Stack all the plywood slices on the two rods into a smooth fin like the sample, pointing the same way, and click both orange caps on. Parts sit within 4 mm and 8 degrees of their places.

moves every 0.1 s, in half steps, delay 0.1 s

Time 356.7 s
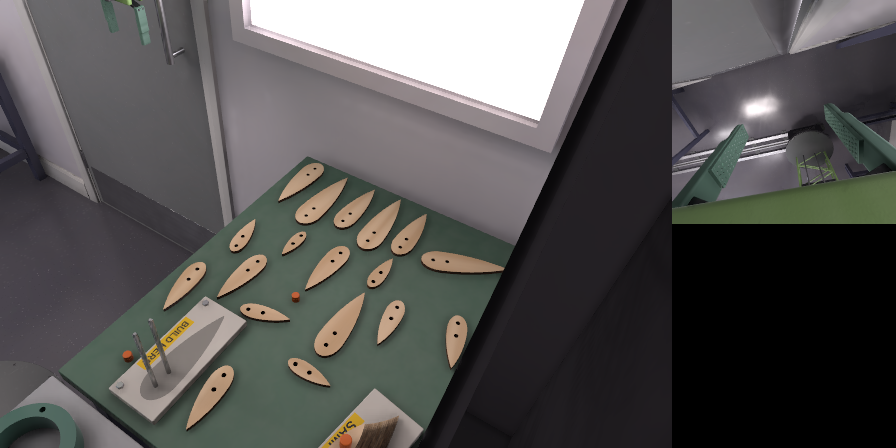C544 R373647568500600500584500446104e329515487

hold
R499500487
R498500465
R498498450
R498500448
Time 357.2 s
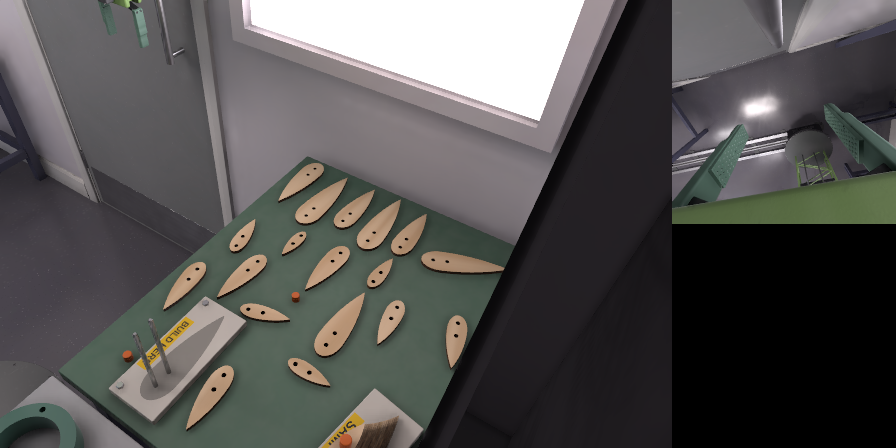C544 R373647564500600500584500446104e329513485

R499500463
R500500483
hold
hold
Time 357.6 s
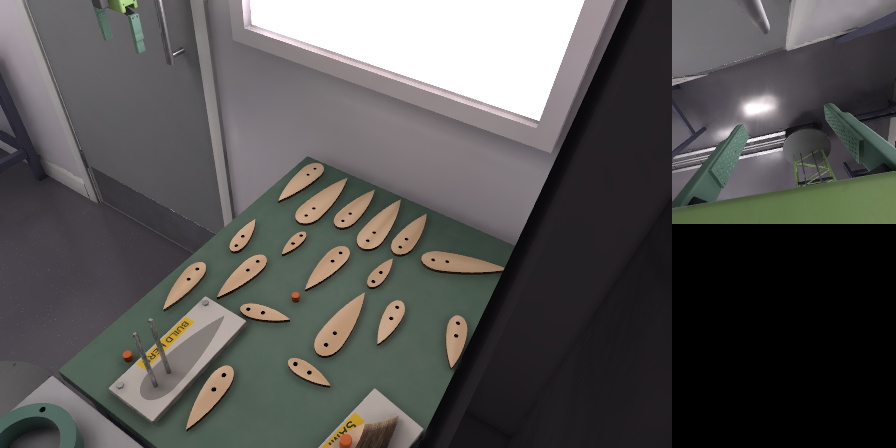C544 R372647557500600500584500446104e328510480

B500500499
B500500494
B500500484
B500500473
B500500463
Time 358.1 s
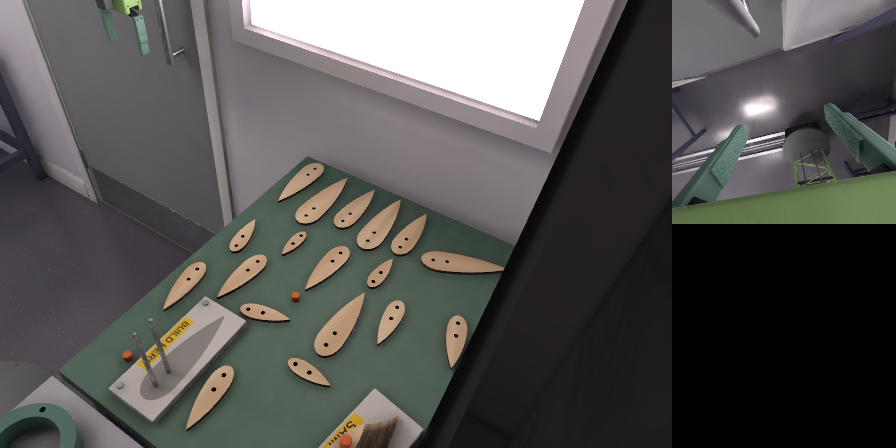C544 R378647554500600500582500443104e330510479

B500500454
B500500445
B500500437
B500500430
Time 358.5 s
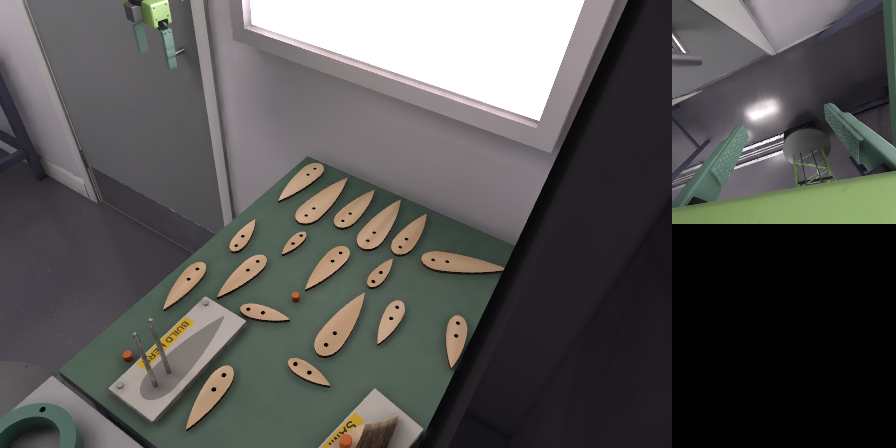C544 R400647538500600500573500432104e341510471

B500500425
B500500422
B500500420
B500500420
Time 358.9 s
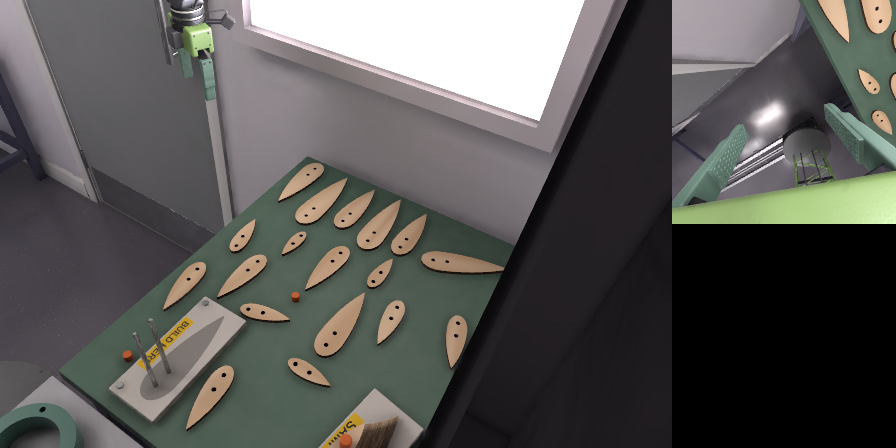C544 R430647506500600500556500417104e357510454

B500500420
B500500422
B500500426
B500500431
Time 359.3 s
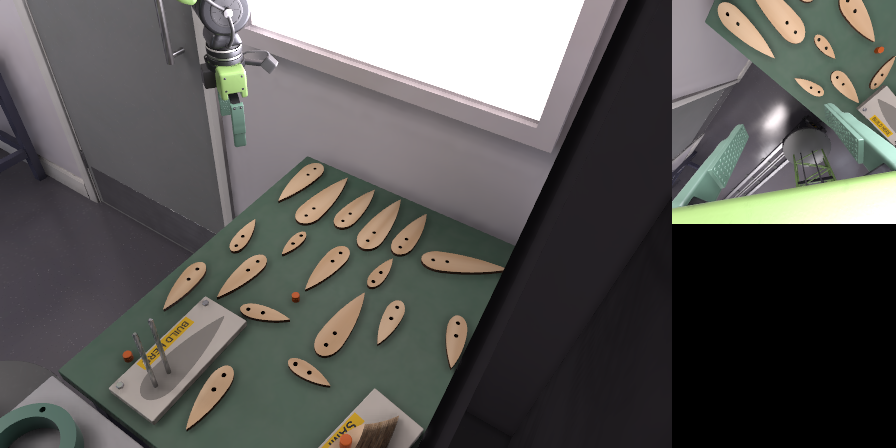C544 R453647466500600500535500406104e370510433

B500500438
B500500446
B500500454
B500500463
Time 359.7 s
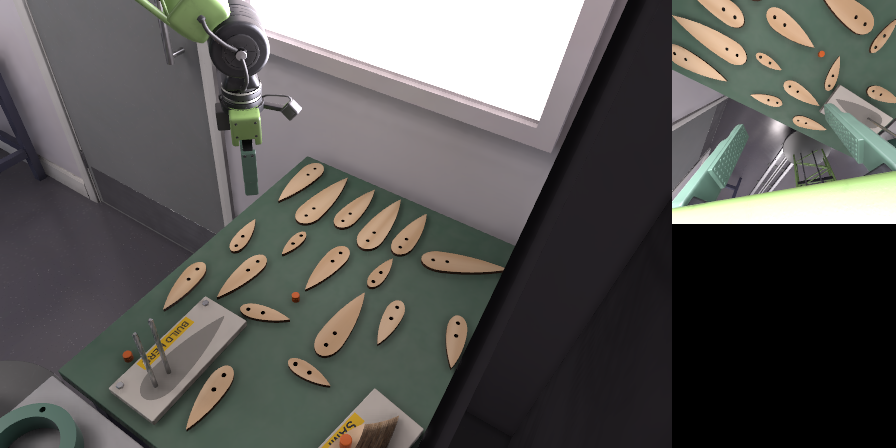C544 R464647434500600500518500402104e377510415

B500500473
B500500485
hold
hold
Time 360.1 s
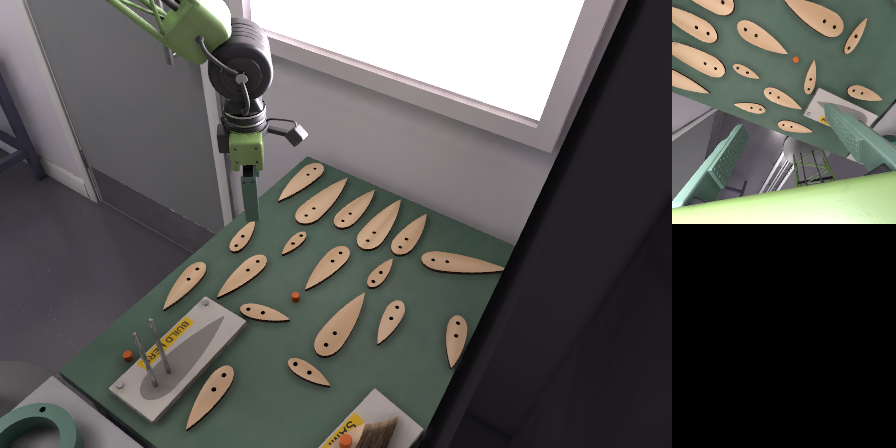C544 R467647421500600500511500401104e379510406

hold
hold
R506512517500494500463
R514528535500488500500
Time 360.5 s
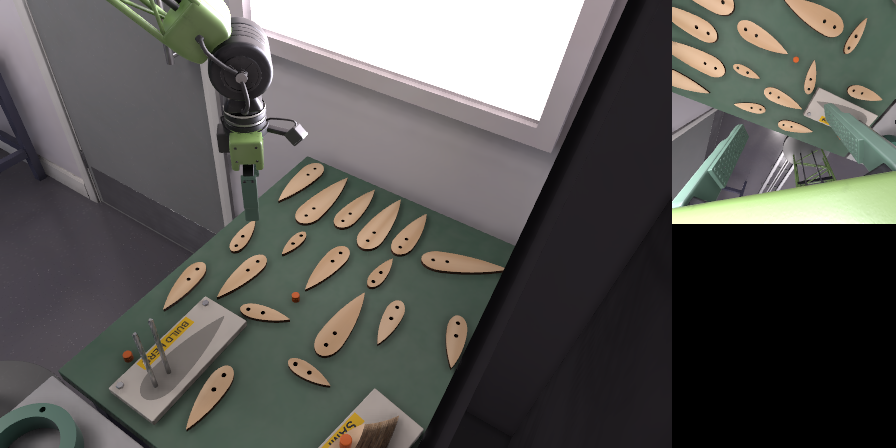C544 R467647421500600500511500401104e379510406

R525548552500482500500
R529558558500476500500
R529566565500470500500
R527568564500466500500
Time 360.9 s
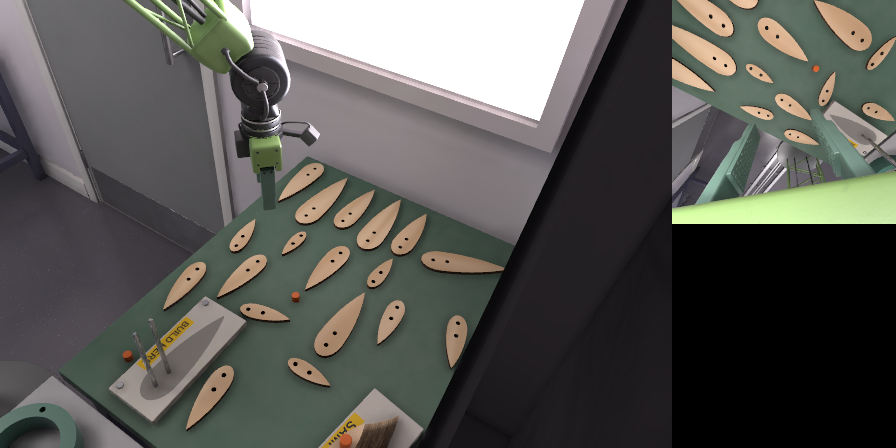C544 R472658433500600500526500404067e387516413

R528566562501466498500
R528564560501466498500
R527564559500466500500
R527564558500466500500
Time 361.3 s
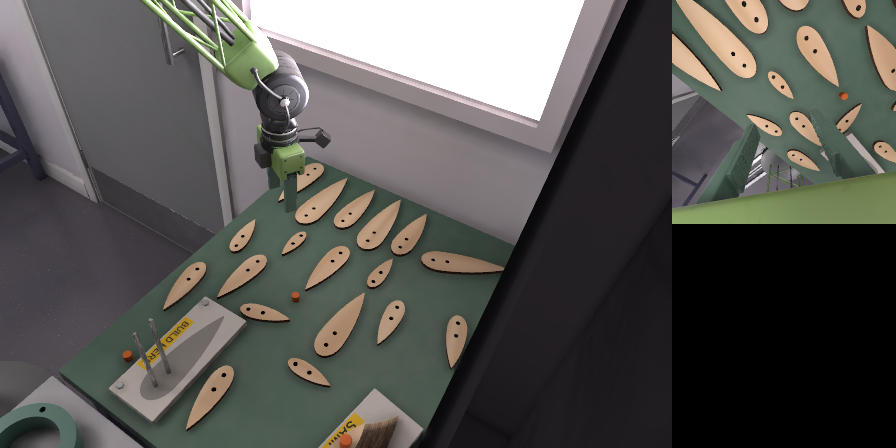C544 R478672446500600500550500414067e398526422

R527564558501466498500
R527566559501466498500
R528566560500468500500
R525566557500472500500
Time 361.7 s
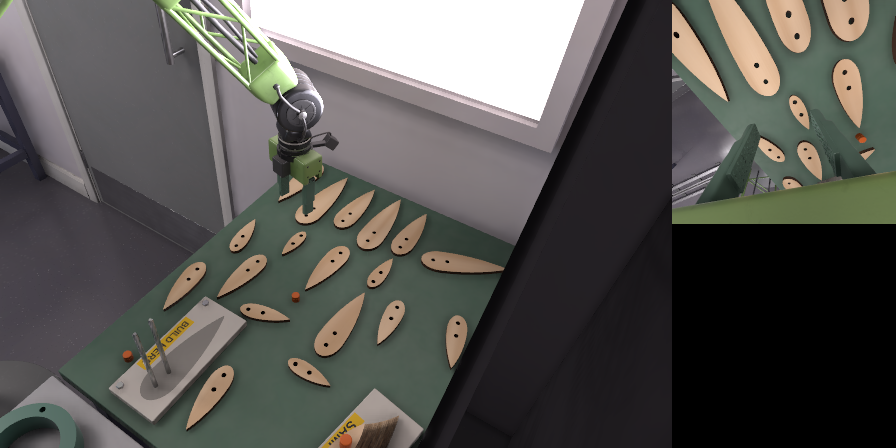C544 R484686459500600499570500429067e407537431

R523556547503478499500
R517546539503482499500
R513536528500488500500
R509530521500492500500
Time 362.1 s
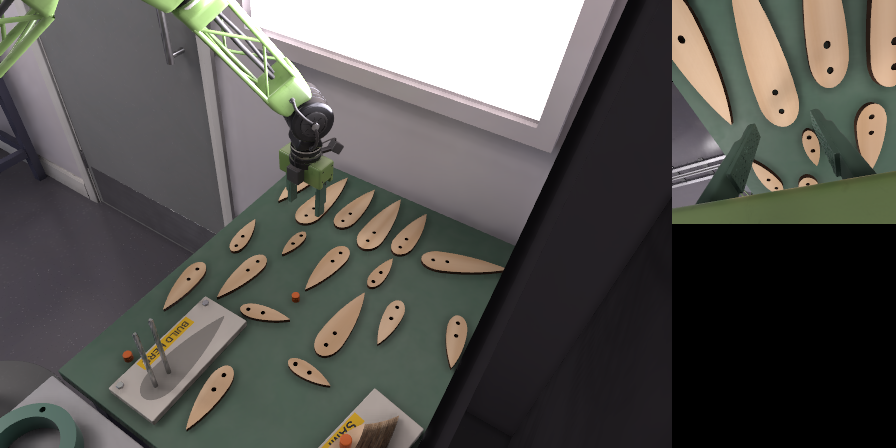C544 R488697468500600500581500441067e415548439

R506516511
hold
hold
hold
R499512497
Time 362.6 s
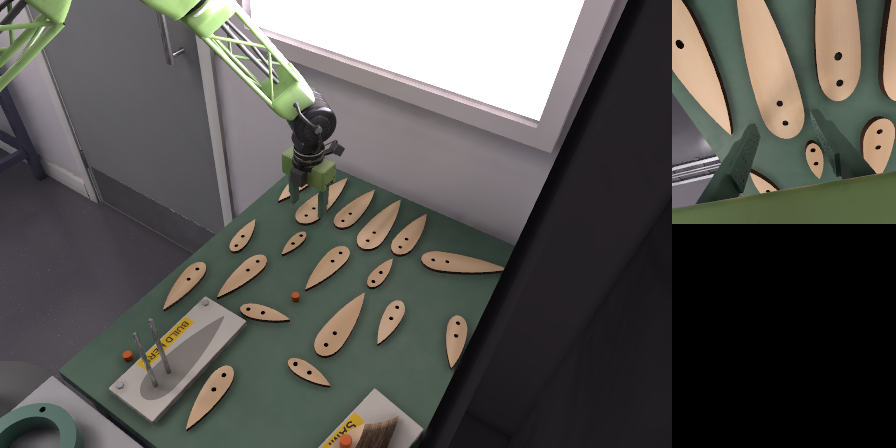C544 R489700470500600500582500443067e417551442

R499524497500498500500
R498528499
R500520500
R500512500
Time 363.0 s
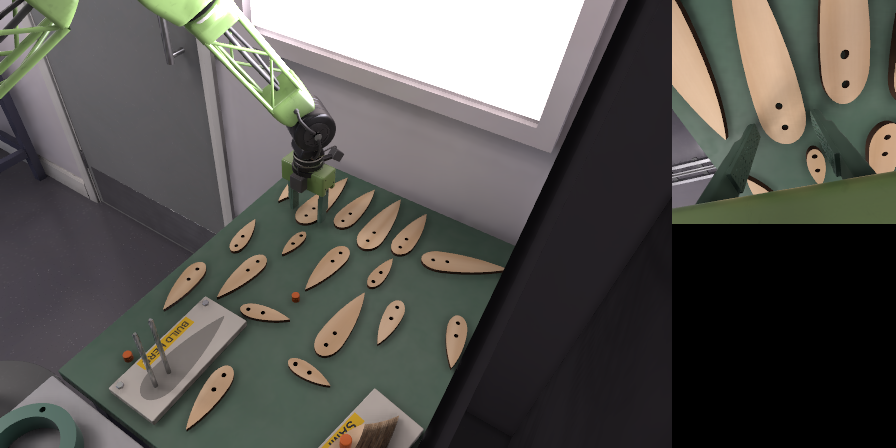C544 R489705470500600500583500444067e419554442

R500510500
R500506500
hold
hold
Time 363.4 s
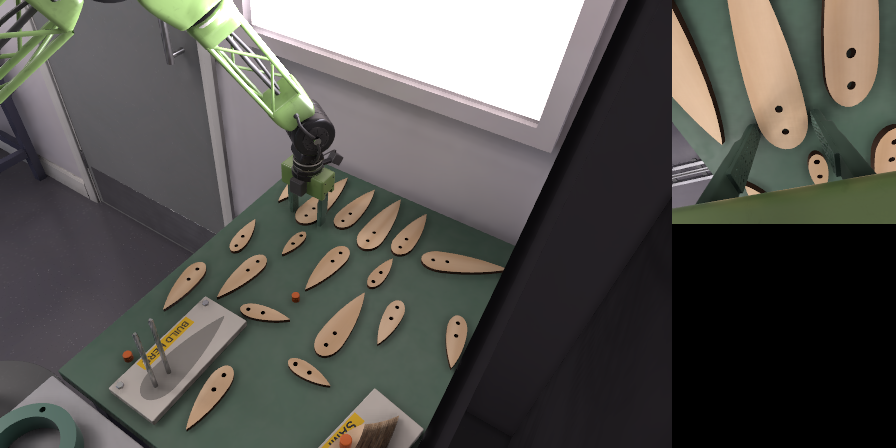C544 R489707470500600500583500444067e420555443

R500502500500500500488
hold
hold
R500500500500500500495
hold
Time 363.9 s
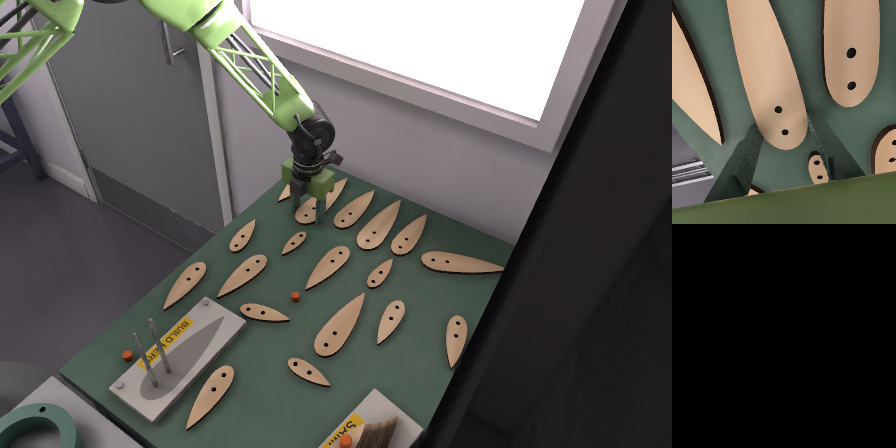C544 R489707470500600500583500444057e420555443

hold
R497490492
R489474479
R476458457
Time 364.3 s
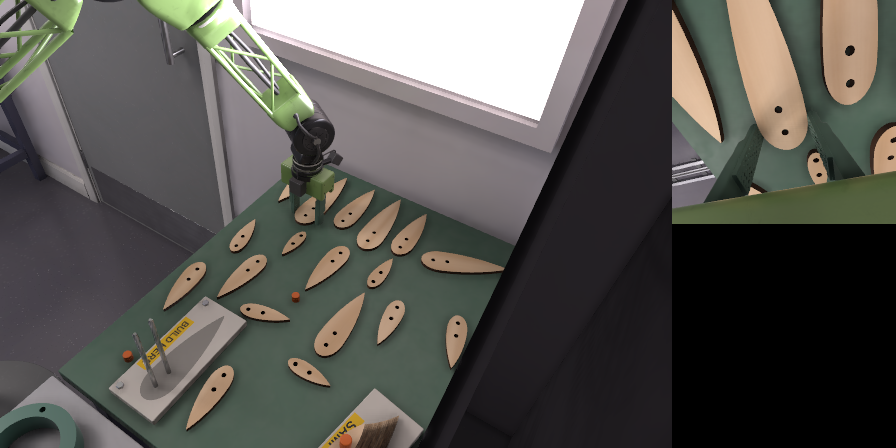C544 R488706469500600500583500444057e419554442

R463452434
R456450419
R454450414
R454450412
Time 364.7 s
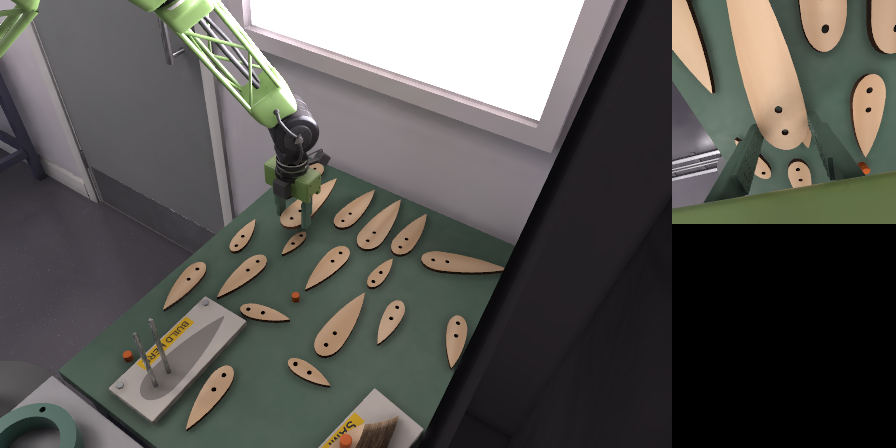C544 R480695454501600500583500444057e413543433

R453452411500498500500
R453452411
R451454411
R451454411
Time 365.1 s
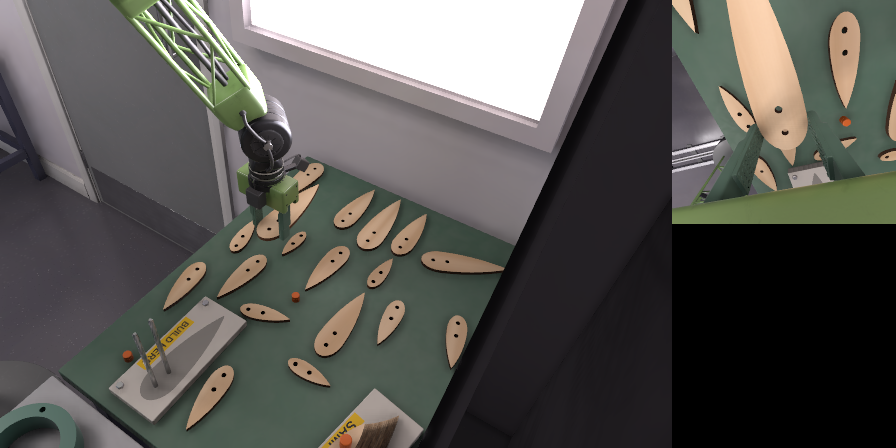C544 R470685435501600501583500444057e404531420

R451454411497498501500
R453456409
R453458409
R451458409
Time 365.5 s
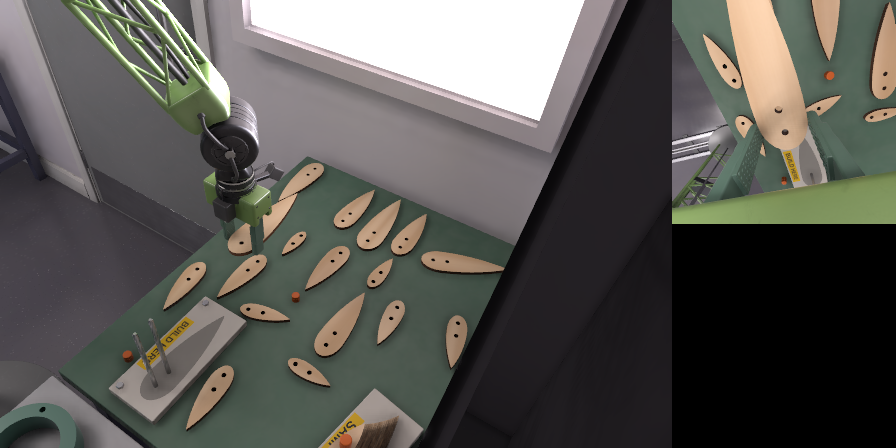C544 R460676416501600500584499445057e393520408

R451458411499498502500
R451460411
R451464409
R450464406500500500500
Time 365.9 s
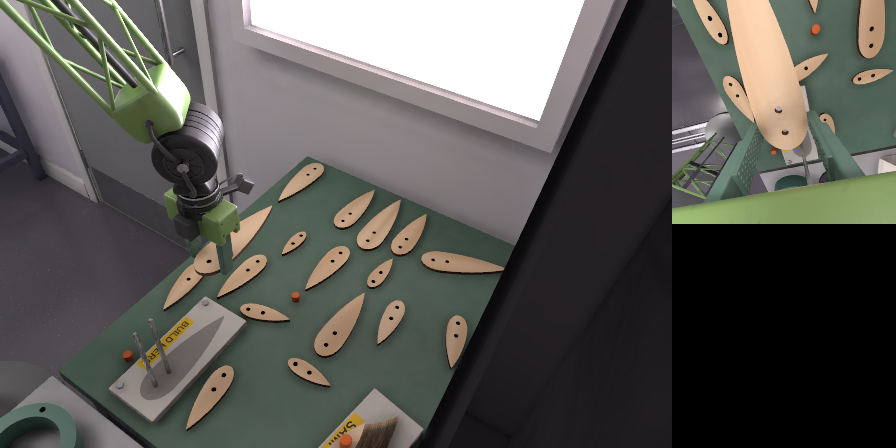C544 R449667397500600500584500446057e382512396

R450466406
R450470408
R451476409
R456486415499498502500
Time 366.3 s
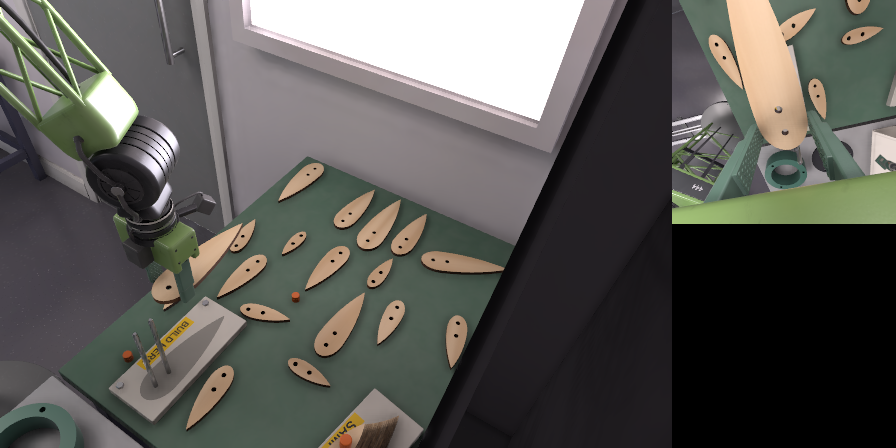C544 R438660377501600500584500446057e370505385

R461498427
R471510446
R483520466498500499500
R490522481
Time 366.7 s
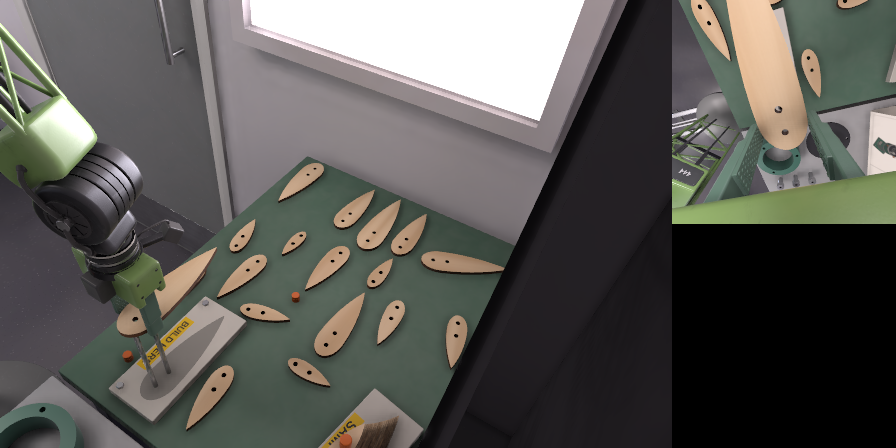C544 R431660362500600500585500447057e365503377

hold
hold
hold
hold
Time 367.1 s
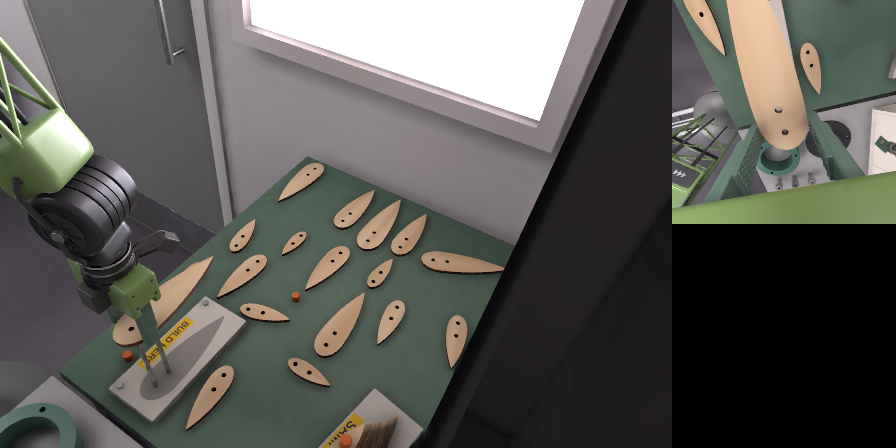C544 R430663361500600500585500447057e366504375

R501506503
R501510503
R501512503
R500512500
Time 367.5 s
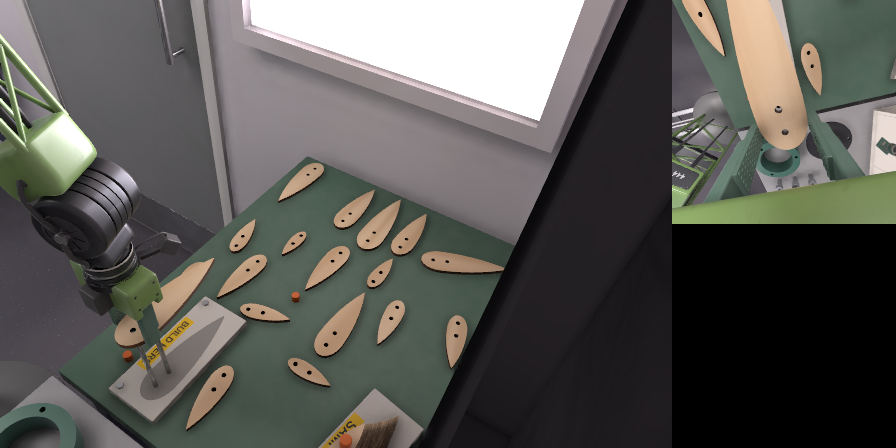C544 R430664361500600500585500447057e367504375

R500514500
R500516500
hold
hold
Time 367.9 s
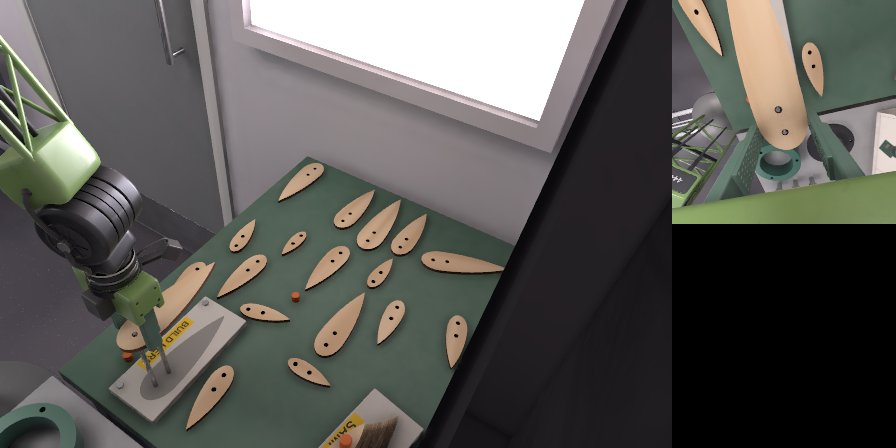C544 R430667361500600500585500447057e370506375

hold
hold
R500510500494500504500
R501522498488500508500
R499532497480500514500
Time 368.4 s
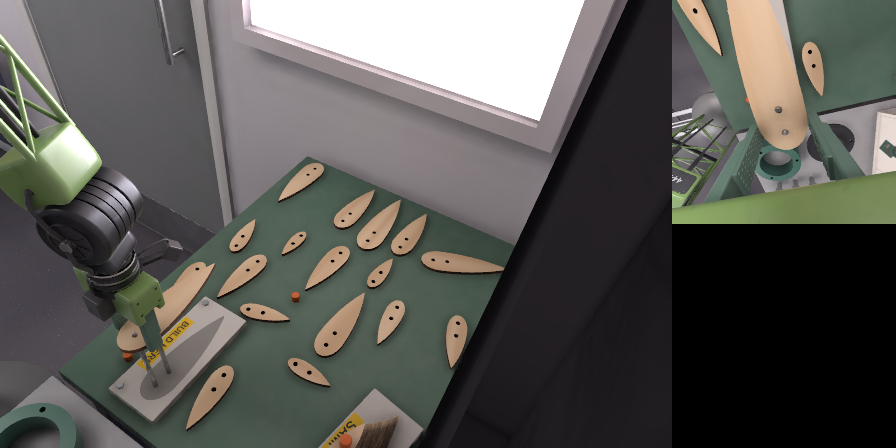C544 R430668361499600498585500447057e371506375

R499532497473500515500
R499534497469500518500
R499534497469500518500
R499534497469500518500
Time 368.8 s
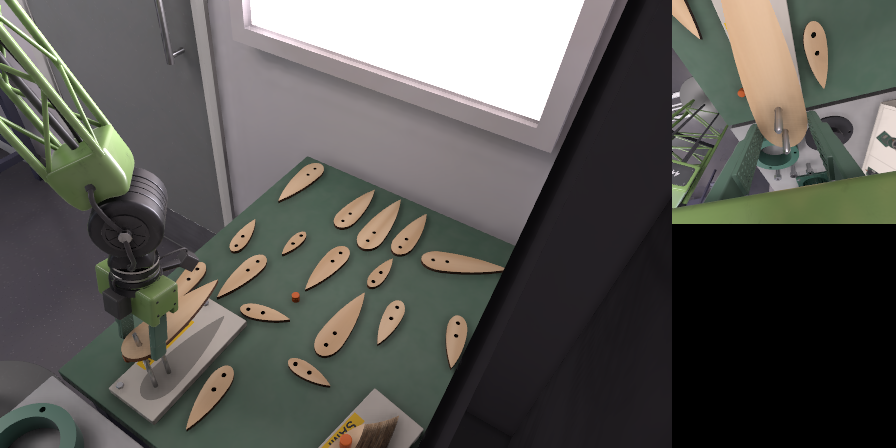C544 R430674361488597481585500447057e382512380

R499534497469500520500
R499536497469500520500
R499534497469500518500
R501524498469500518500
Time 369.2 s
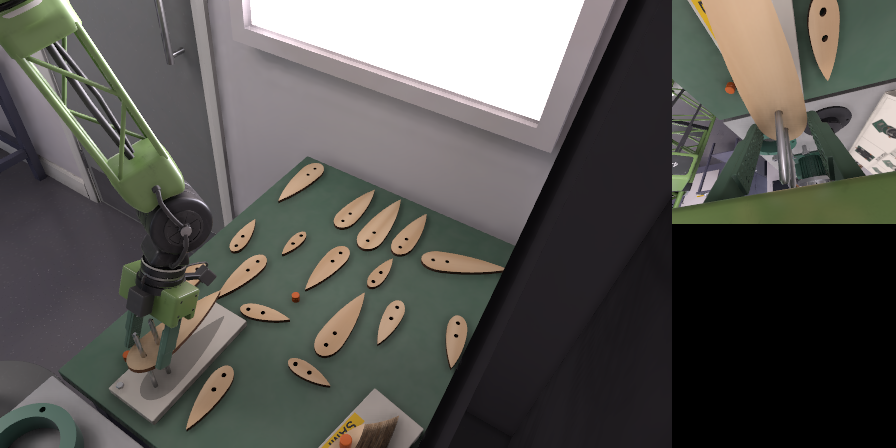C544 R429681360474588460584500446057e396522388

R501516498469500518500
R501530498469500518500
R500548500469500520500
R502550501469500520500
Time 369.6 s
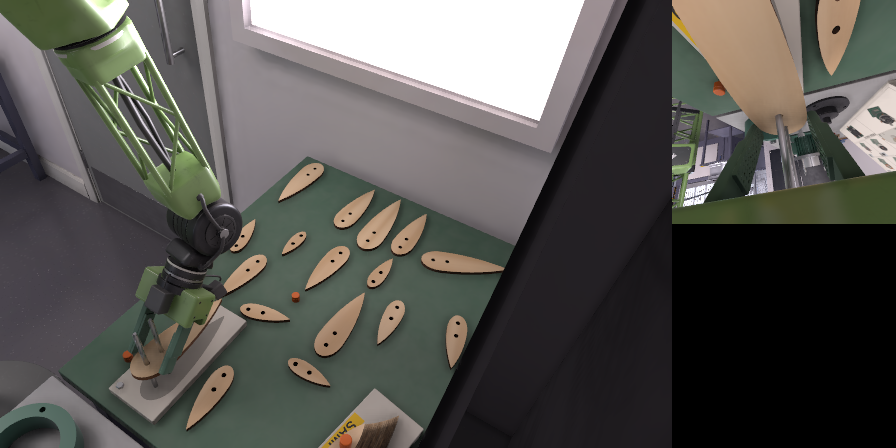C544 R429686360463572442584499446057e410533396

R502540501472498517500
R502536501492500505500
R502538501509500493500
R502528501512500490500
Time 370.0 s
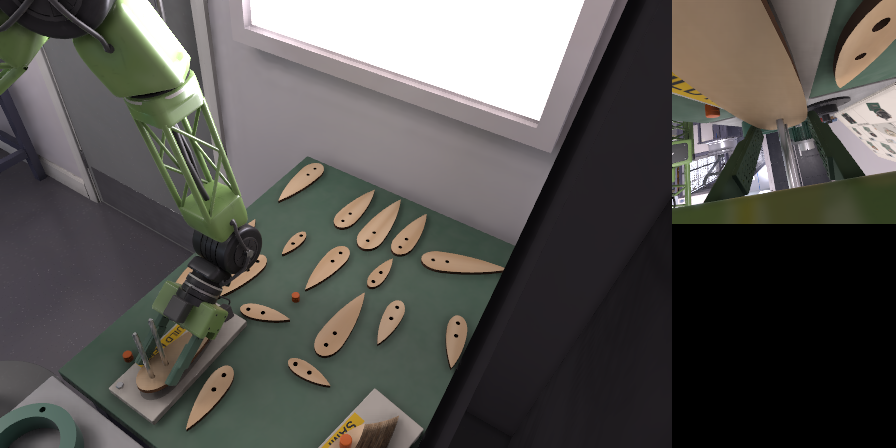C544 R429696360456557430585500447057e424549402

R502518501506500496500
hold
R502502501
hold
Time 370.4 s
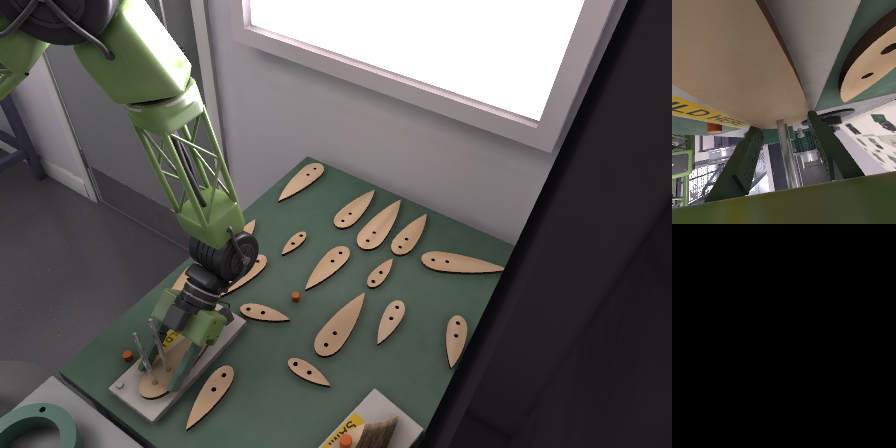C544 R429700360458562433585500447057e425549400

hold
R500500500500500500500
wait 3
R500500500500500500514
R500500500500500500508
hold
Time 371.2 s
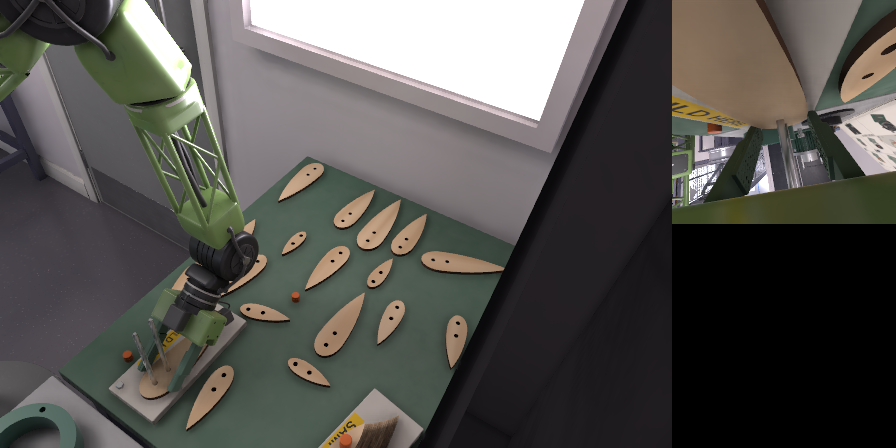C544 R429700360458562433585500447061e425550400

hold
R506494507
R517482522
R534474541
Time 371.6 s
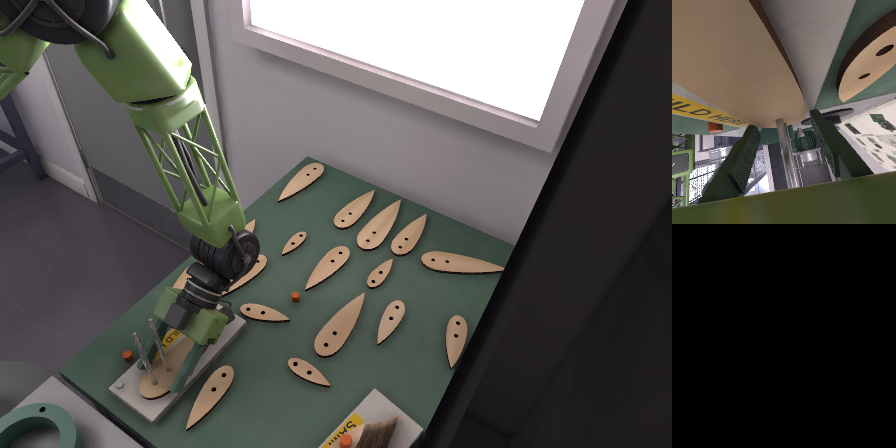C544 R430699361458562433585500447065e425549401

R554474559
R572482570
R578488577
R580494578503500499500
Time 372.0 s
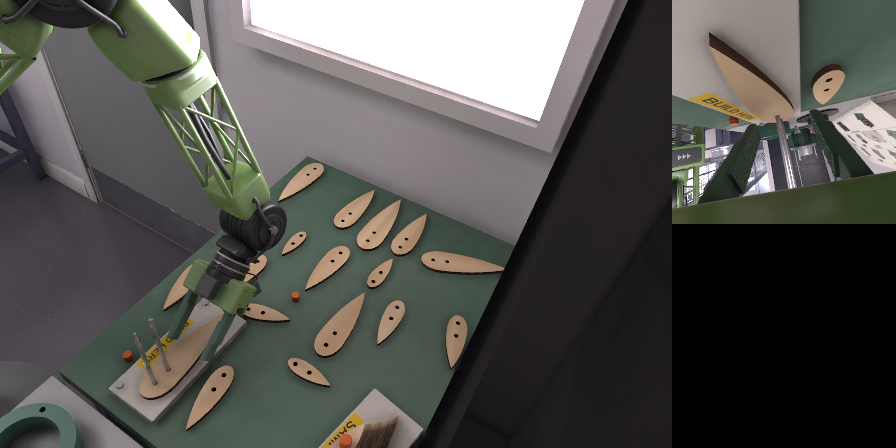C544 R443694374458562433585500447065e423549409

R583496579508498495500
R583500579514498492500
R584502582520500488500
R586506582525500484500
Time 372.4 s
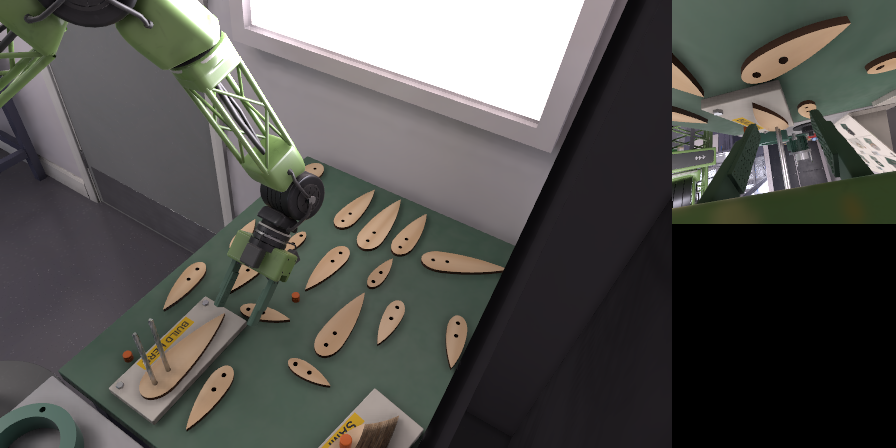C544 R460693392461568438585500447065e425552418

R586504582529498481500
R587506580531498480500
R587508580534500479500
R587508580534500479500
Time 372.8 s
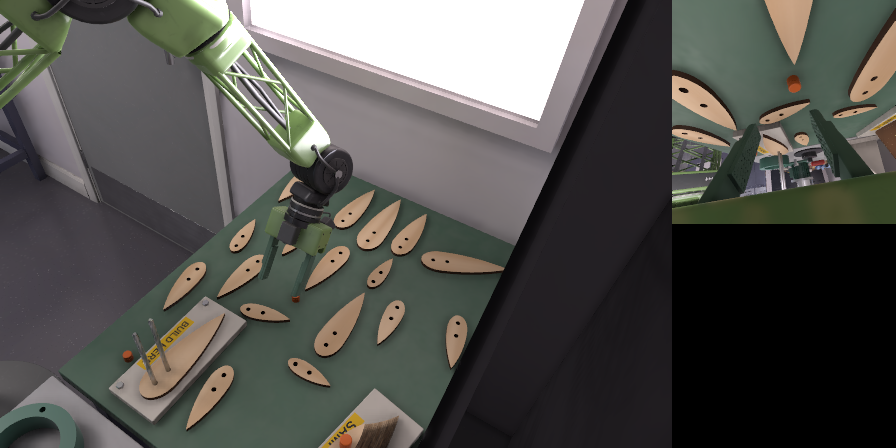C544 R479694409471584453585500448065e425553422

R586508582534500479500
R588510583534500479500
R588510583535500477500
R590512584534498479500
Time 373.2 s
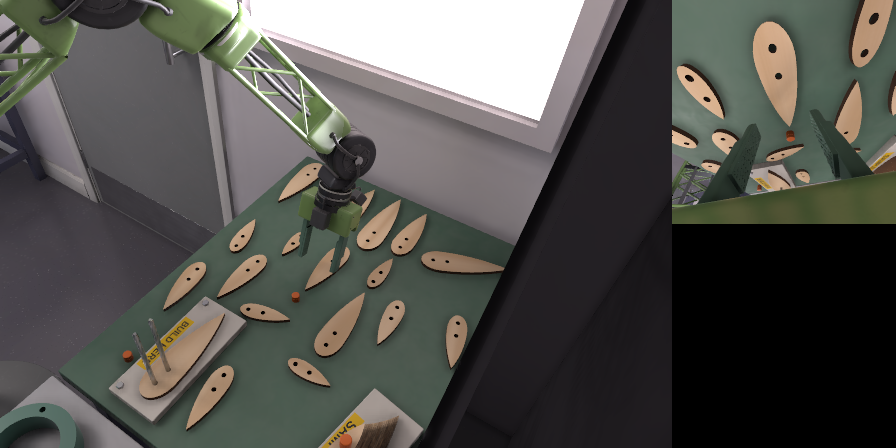C544 R498696427485596475585500448065e426555423

R587512580531498482500
R582512576525500484500
R571510566520500486500
R557510554514500490500
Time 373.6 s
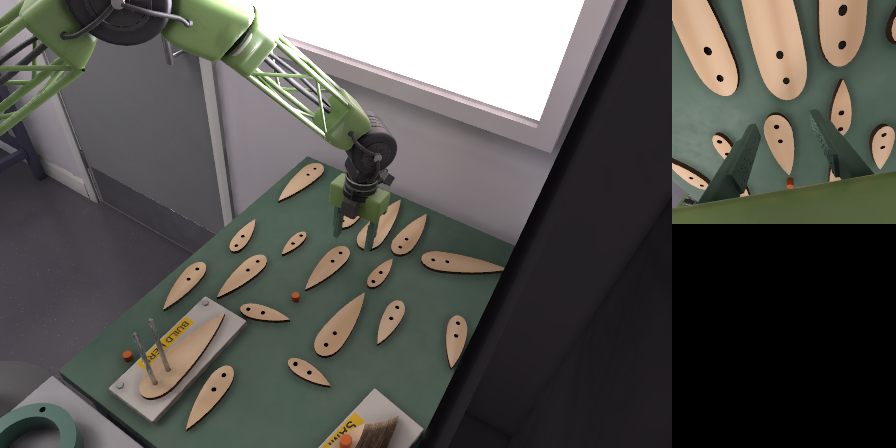C544 R516698444497600494585500448065e430561426

R543512538508500495500
R529510524
R514506509
R503500503501500498500
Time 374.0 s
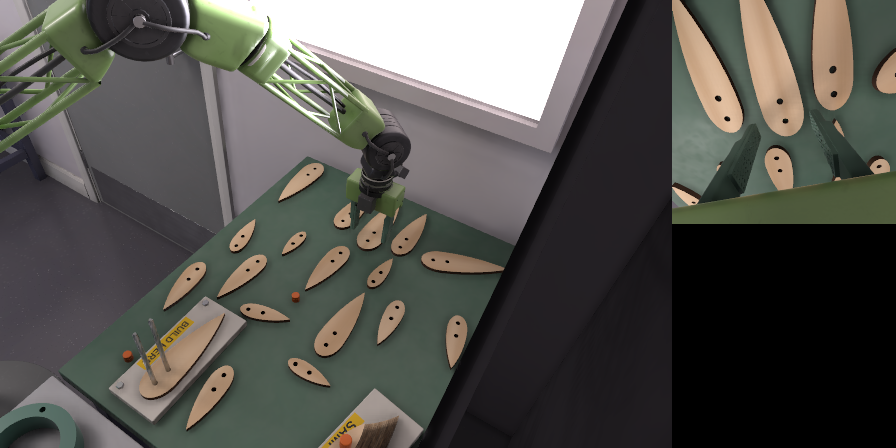C544 R524700452499600499586500448065e434568428

hold
hold
R499514497
R499528497
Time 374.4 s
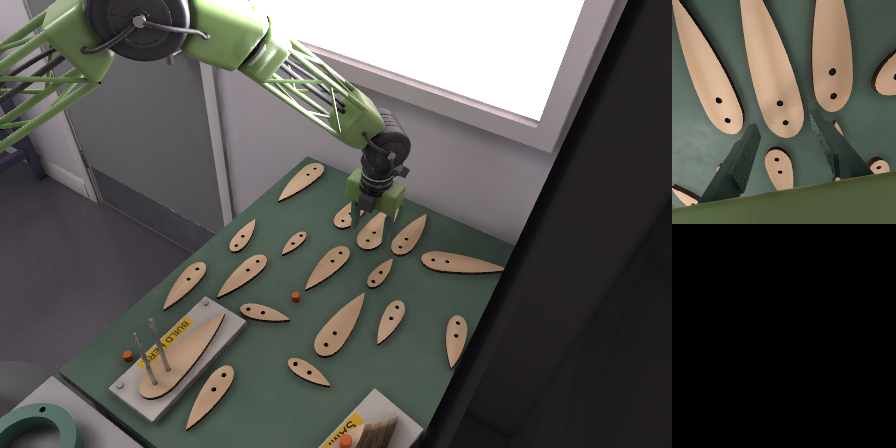C544 R524700452500600500586500448065e434568429

R498530499
R500522500
R500514500
R500512500
